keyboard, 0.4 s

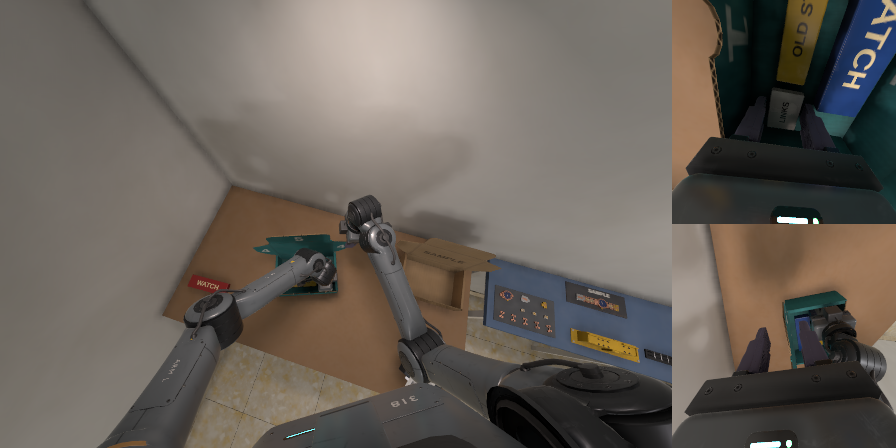R 43 733 235, -14 99 -2, 6 -1 -100, 42. L -41 953 120, 0 100 0, -5 0 100, 49. Base. Camera 969, 0 93 36, 100 0 0

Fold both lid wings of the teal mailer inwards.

L> r9 z5
